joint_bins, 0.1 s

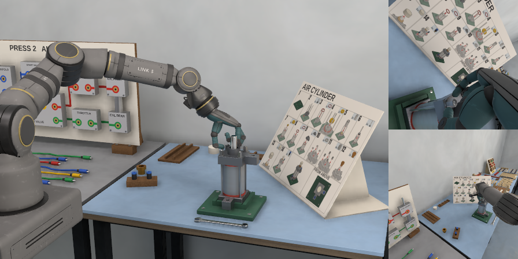R joints -9 65 -65 76 39 39 14, 523 -337 946, -16 -8 -98, 45 -89 0, 11, tips 13 22 91, 15 56 91, 6 36 58. Torso joints 581. Base. Camera -849 -769 1414, 90 35 -27, 35 -94 -2

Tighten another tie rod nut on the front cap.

127 126 126 127 127 131 128 28 128 128 128 128 128 128 128 128 128 128 128 128 128
